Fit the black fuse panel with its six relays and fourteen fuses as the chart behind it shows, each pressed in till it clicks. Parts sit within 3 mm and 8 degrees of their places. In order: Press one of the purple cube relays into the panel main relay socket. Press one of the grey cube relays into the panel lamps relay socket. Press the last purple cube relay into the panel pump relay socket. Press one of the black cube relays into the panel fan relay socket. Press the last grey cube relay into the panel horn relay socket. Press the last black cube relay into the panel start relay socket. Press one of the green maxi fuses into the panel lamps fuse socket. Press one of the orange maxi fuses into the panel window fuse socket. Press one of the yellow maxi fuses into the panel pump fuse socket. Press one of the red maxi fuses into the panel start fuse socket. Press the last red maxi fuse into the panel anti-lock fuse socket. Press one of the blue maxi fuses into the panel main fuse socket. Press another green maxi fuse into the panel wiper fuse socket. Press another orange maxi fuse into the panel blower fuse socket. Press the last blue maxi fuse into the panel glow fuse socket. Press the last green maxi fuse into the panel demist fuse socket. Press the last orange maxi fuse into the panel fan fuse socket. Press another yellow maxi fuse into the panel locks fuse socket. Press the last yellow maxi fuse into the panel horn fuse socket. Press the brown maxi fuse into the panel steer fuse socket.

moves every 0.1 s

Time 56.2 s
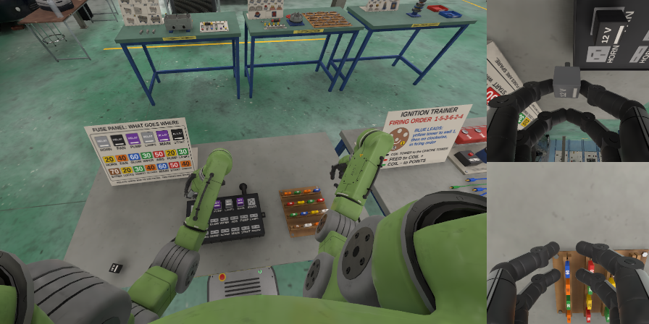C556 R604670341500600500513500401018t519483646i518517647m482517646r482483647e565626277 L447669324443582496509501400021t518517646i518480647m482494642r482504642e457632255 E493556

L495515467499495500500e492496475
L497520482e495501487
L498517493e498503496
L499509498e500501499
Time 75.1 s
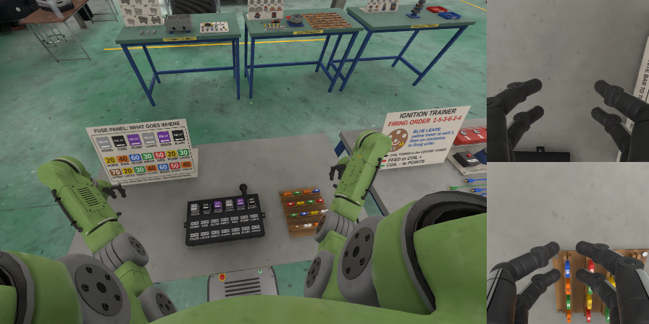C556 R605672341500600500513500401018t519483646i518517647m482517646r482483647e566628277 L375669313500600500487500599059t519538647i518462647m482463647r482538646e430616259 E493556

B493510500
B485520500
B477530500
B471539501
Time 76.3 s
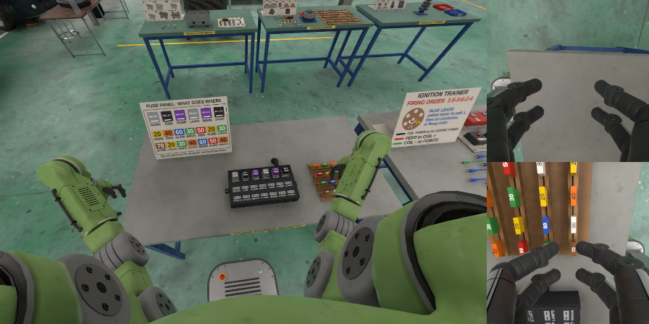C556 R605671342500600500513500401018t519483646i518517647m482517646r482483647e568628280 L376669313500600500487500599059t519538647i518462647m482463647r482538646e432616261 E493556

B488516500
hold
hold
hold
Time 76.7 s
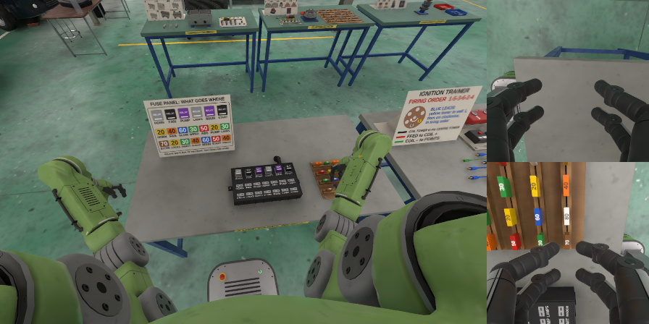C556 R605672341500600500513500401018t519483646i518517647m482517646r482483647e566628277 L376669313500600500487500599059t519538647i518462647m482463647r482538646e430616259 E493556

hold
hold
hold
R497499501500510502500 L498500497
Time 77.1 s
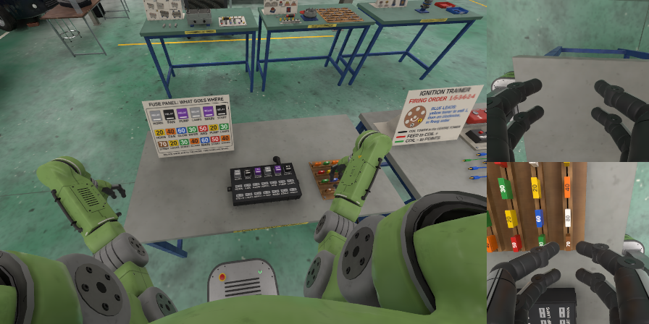C556 R604672341500600500513500401018t519483646i518517647m482517646r482483647e565628276 L375669312500600500487500599059t519538647i518462647m482463647r482538646e429616258 E493556

R497503507500521504500
R499504511501533506500
R500504511502542508500
R501503510504546509500
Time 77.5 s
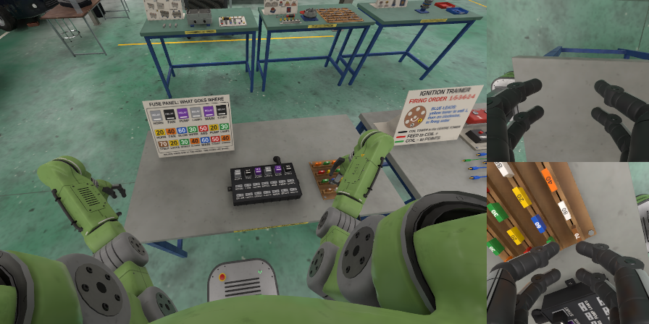C556 R603674345491599504460500408018t519483646i518517647m482517646r482483647e568629279 L375669313500600500487500599059t519538647i518462647m482463647r482538646e429616258 E493556

R501503508506547508500
R501502506507548507500
R501503505507547506500
R501503505508548505500
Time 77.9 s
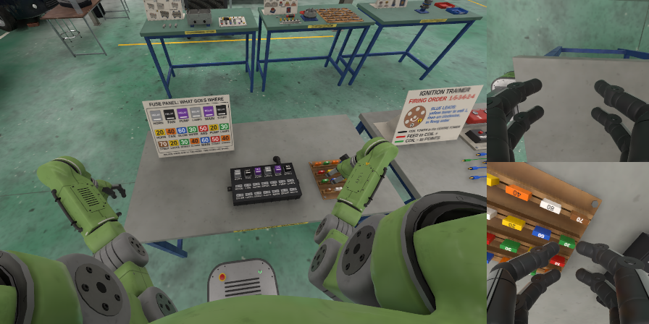C556 R604675350490597521411500455018t519483646i518517647m482517646r482483647e568634276 L375669313500600500487500599059t519538647i518462647m482463647r482538646e430616259 E493556

R502504505509547503500
R502504503510548501500
R501504502510548500500
R500504501510548499500
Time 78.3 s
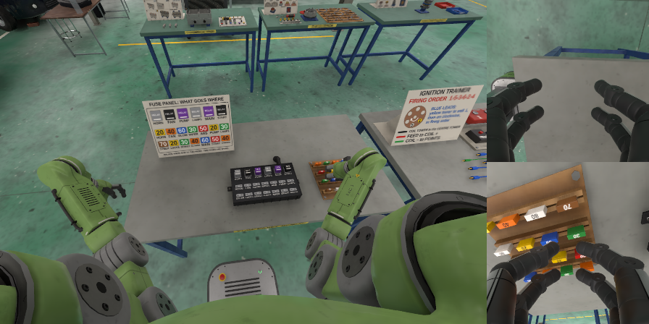C556 R605677352509593536403501523018t519483646i518517647m482517646r482483647e561640268 L375669313500600500487500599059t519538647i518462647m482463647r482538646e429616259 E493556

R499504500509548497500
R499505500508548495500
R498505500508547494500
R498505500507547493500
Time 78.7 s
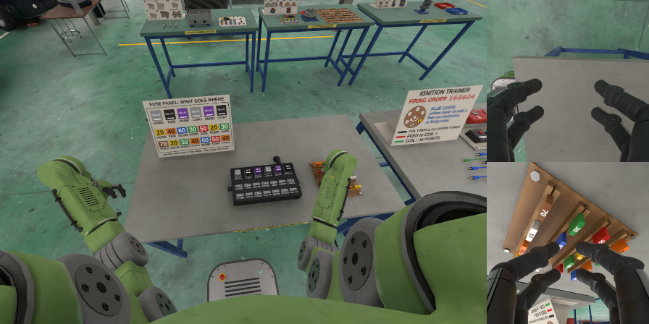C556 R606679352539587529440500580018t519483646i518517647m482517646r482483647e555643264 L375669313500600500487500599059t519538647i518462647m482463647r482538646e430616259 E493556

R497506501505546492500
R497505502503538493500
R497505502502528495500
R497505502501515498500
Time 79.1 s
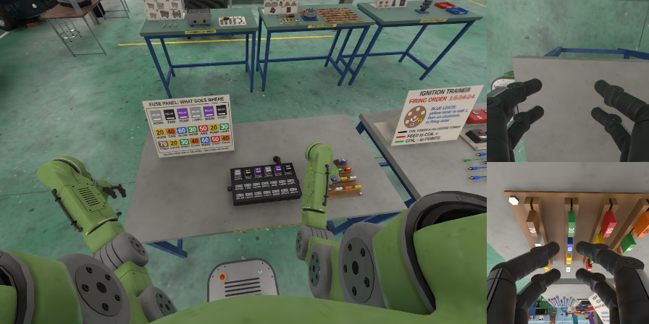C556 R605681352556582510483500599018t519483646i518517647m482517646r482483647e554641271 L375669313500600500487500599059t519538647i518462647m482463647r482538646e430616259 E493556

R497506502
R499504500500501500500
hold
hold
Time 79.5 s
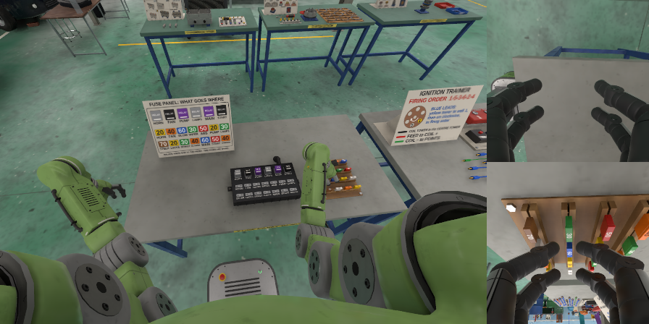C556 R604683353557582507489500599018t519483646i518517647m482517646r482483647e554641273 L375669313500600500487500599059t519538647i518462647m482463647r482538646e430616259 E493556

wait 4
R501499499
hold
hold
hold
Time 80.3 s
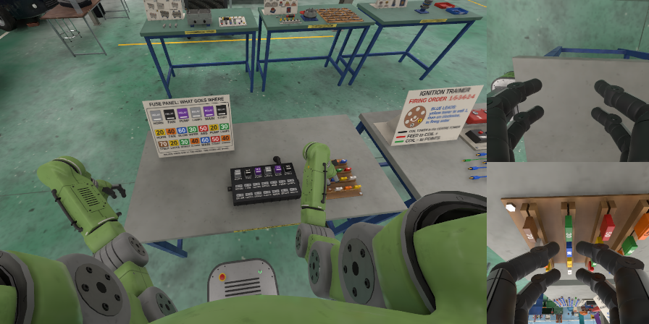C556 R604682353557582507488500599018t519483646i518517647m482517646r482483647e554641273 L375669313500600500487500599059t519538647i518462647m482463647r482538646e430616259 E493556

R501505501
R502510502t500502500i500497500m500498500r500503500
R502513501t500505500i500494500m500496500r500505500
R501513500m500496500r500505500
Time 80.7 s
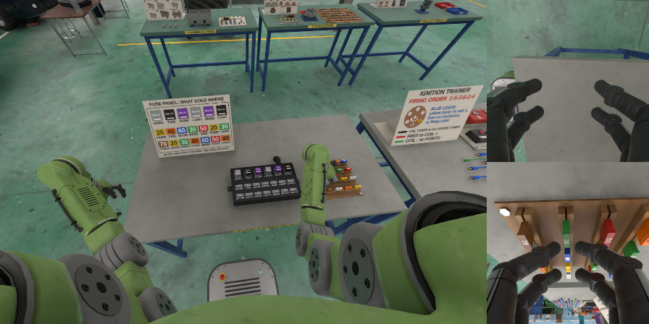C556 R605686354557582507488500599013t519486646i518515647m482515646r482485647e554641274 L375669313500600500487500599059t519538647i518462647m482463647r482538646e430616259 E493556

R500510499t500505500i500494500m500496500r500505500
R500507499t500505500i500494500m500496500r500505500
Rt499500500i500499500m500496500r500505500
Rt500499500m500495500r500506500
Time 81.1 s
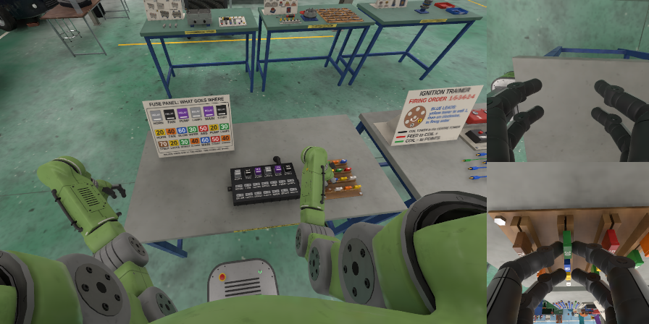C556 R605689354557582507488500599006t518489647i518511648m482511646r482491647e554641274 L375669313500600500487500599059t519538647i518462647m482463647r482538646e430616259 E493556

Rm500495500r500505500
Rm500495500
Rt500506497i500491496m500493497r500508496
Rt500516493i500477489m500480489r500521488
Rt500524487i500467480m500469479r500532478
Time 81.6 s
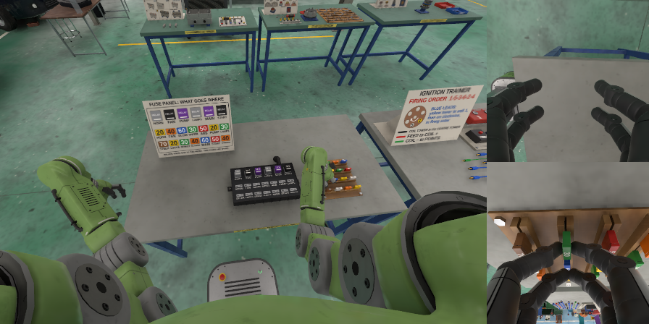C556 R605690354557582507488500599004t519490646i518509646m482506646r482495646e554641274 L375669313500600500487500599059t519538647i518462647m482463647r482538646e430616259 E493556

R500492499t500525486i500465477m500467477r500534476
R500484499m500468478
R498473499
R494466499
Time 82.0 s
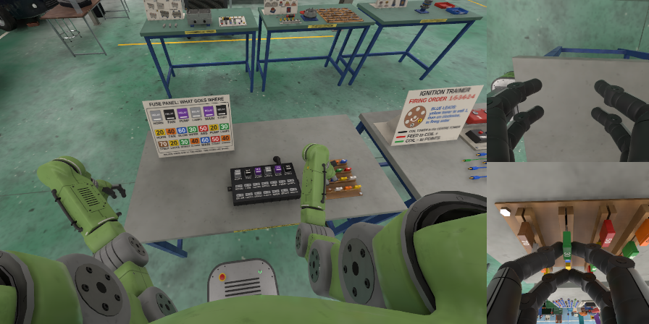C556 R604683353557582507488500599002t519491646i518509646m482505645r482496646e554641274 L375669313500600500487500599059t519538647i518462647m482463647r482538646e430616259 E493556

R481467499
R467473498
R458483497
R453492497
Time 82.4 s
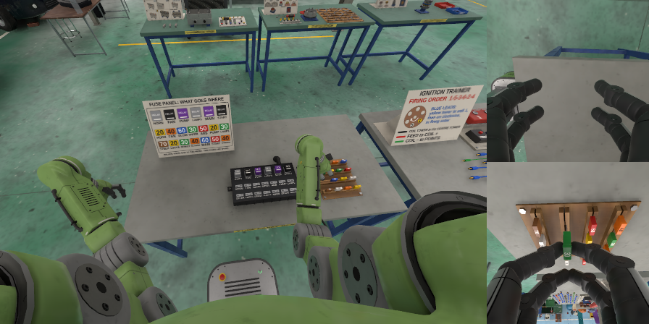C556 R595673353557582508488499599002t519491646i518509646m482505645r482496646e551640274 L375669313500600500487500599059t519538647i518462647m482463647r482538646e430616259 E493556

R452497497
R452500497
R452503497
R455506498
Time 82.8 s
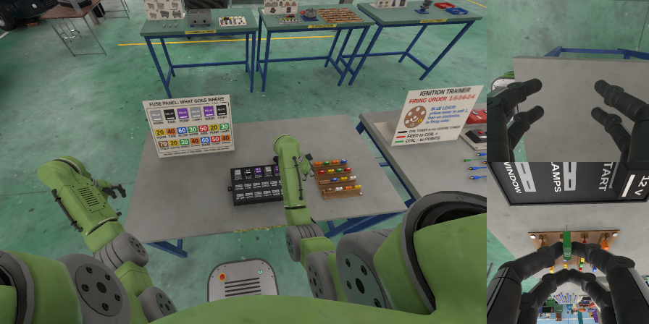C556 R574672352557582507488500599002t519491646i518509646m482505645r482496646e546640273 L375669313500600500487500599059t519538647i518462647m482463647r482538646e430616259 E493556

R468513498
R482518498
R492515498
R498508499
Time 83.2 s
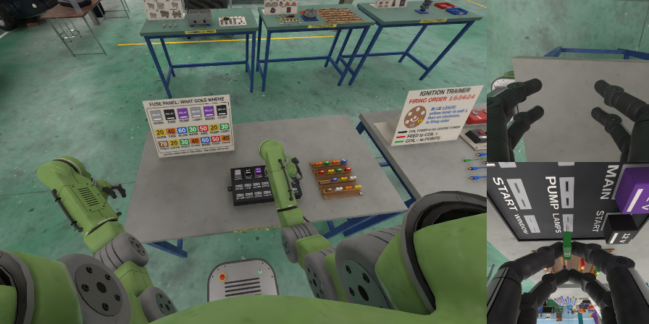C556 R562678352557582507488500599002t519491646i518509646m482505645r482496646e544640273 L375669313500600500487500599059t519538647i518462647m482463647r482538646e430616259 E493556

hold
hold
hold
R501501500500498500500
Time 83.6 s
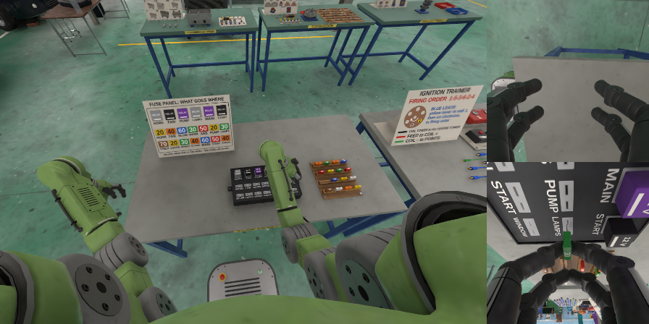C556 R562679352557582507488500599002t519491646i518509646m482505645r482496646e544640273 L375669313500600500487500599059t519538647i518462647m482463647r482538646e430616259 E493556

R501502500500497500500
R501506499
R501509499
R500507500
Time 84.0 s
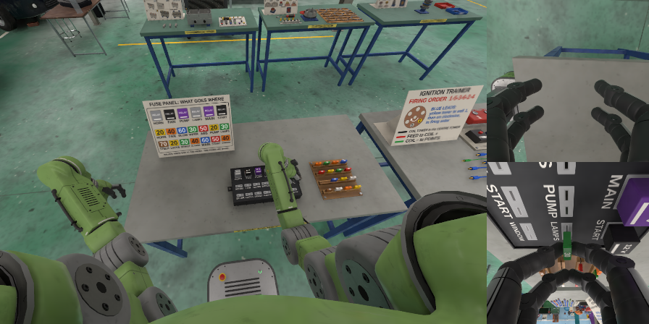C556 R562681352557582508486500599002t519491646i518509646m482505645r482496646e544641272 L375669313500600500487500599059t519538647i518462647m482463647r482538646e430616259 E493556

hold
hold
hold
R502506499
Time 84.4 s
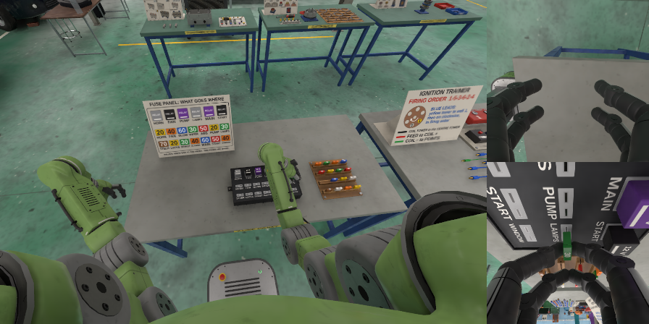C556 R562681353557582509486500599002t518491646i518509646m482505645r482496646e544641273 L375669313500600500487500599059t519538647i518462647m482463647r482538646e430616259 E493556

R502511498
R502513498
R502514498
R503512499
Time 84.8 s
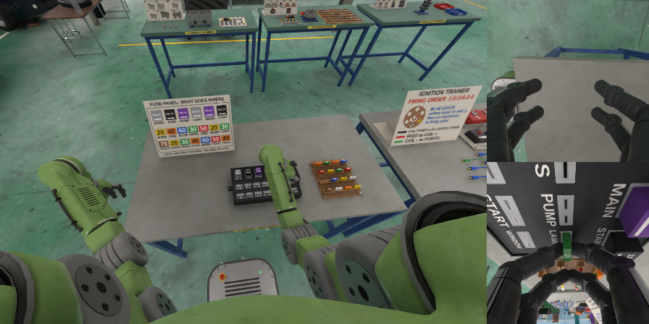C556 R562684353557582509486499599002t518491645i518508646m482505645r482496646e544641274 L375669313500600500487500599059t519538647i518462647m482463647r482538646e430616260 E493556

hold
hold
R502507499t500518491i500473485m500475485r500526484
R502504499t500506497i500490496m500491496r500510496
R501502499t500499500i500500501m500501500r500499500
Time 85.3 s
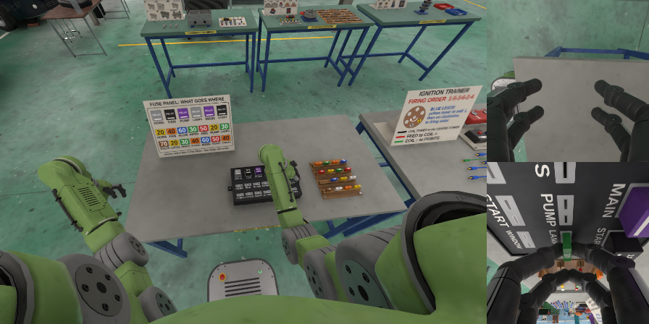C556 R562684353557582509486499599003t518490646i518509646m482506646r482496646e544641273 L375669313500600500487500599059t519538647i518462647m482463647r482538646e430616260 E493556

R501499499t500499500i500501500m500501500
R501490498t500499500i500502500m500501500r500499500
R503481500t500499499i500502499m500501499r500498499
R514478507t500495500i500505500m500506500r500494500
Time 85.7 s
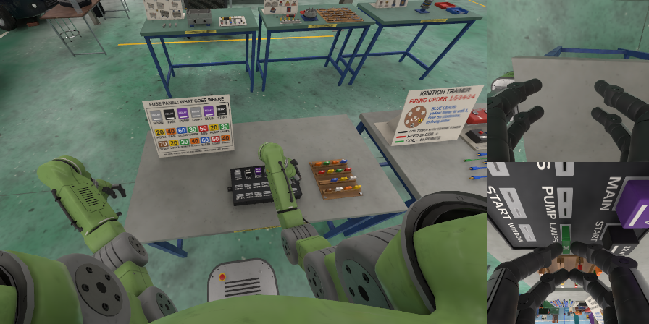C556 R562681352557582508485500599008t518487646i518511646m482508646r482493647e544641272 L375669313500600500487500599059t519538647i518462647m482463647r482538646e430616258 E493556

R527481515t500495500i500505500m500507500r500491500
R536490522500501500500t500497501i500504501m500507501r500492501
R541498526
R543502527i500502500r500497500
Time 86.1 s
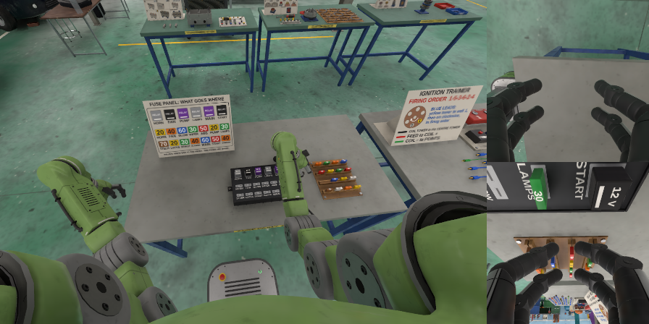C556 R573675360557582508486500599017t518483646i518515646m482515646r482485647e547638281 L375669313500600500487500599059t519538647i518462647m482463647r482538646e430616259 E493556

R543503527501500500500i500501500
R542506526501501500500m500501500
R541508525
R535511521
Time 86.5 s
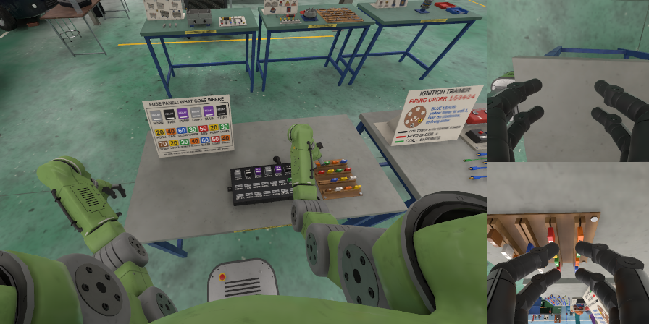C556 R591678371557582506488501599018t518483646i518517647m482516646r482483646e552633292 L375669313500600500487500599059t519538647i518462647m482463647r482538646e430616258 E493556

R527513516
R517512510
R509508505
R503504502
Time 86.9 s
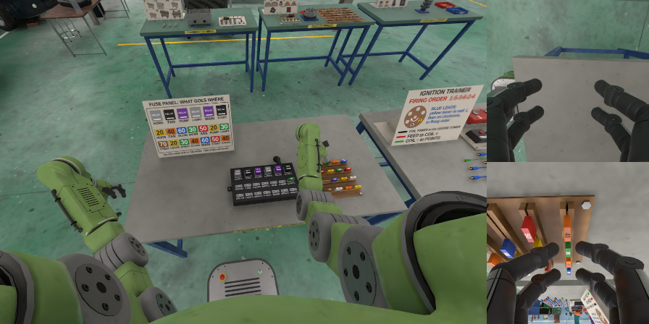C556 R602683378557582507488500599018t518483646i518517647m482517646r482483646e556631297 L375669312500600500487500599059t519538647i518462647m482463647r482538646e430616258 E493556

R501501500
hold
hold
R500504499
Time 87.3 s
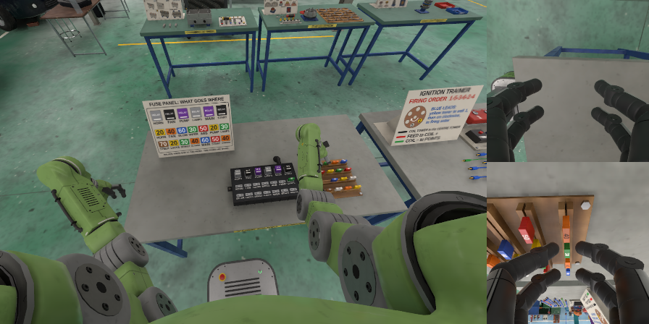C556 R602683378557582507488500599018t518483646i518517647m482517646r482483646e556631297 L375669313500600500487500599059t519538647i518462647m482463647r482538646e430616258 E493556

R499508499t501502500i500497500m500498500r500502500
R499511498t501505500i500495500m500495500r500505500
R500511498i500495500
R500509498t500505500i500495500m500495500r500505500
